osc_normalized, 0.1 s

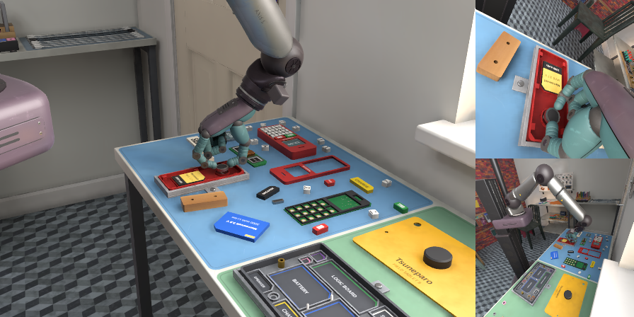R 479 -112 14, 0 1 -100, -68 74 0, 9, tips 18 30 107, 18 63 108, 6 45 63, -10 43 56, -22 41 51. Base. Camera -260 -647 450, 76 51 -41, 56 -83 0

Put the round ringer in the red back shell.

[0.002, -0.001, -0.008, 0.000, 0.000, 0.000, 1.00, 0.000, 0.000, 0.000, 0.000, 0.000, 0.000, 0.000, 0.000, 0.000, 0.000, 0.000, 0.000, 0.000, 0.000, 0.000, 0.000, 0.000, 0.000]
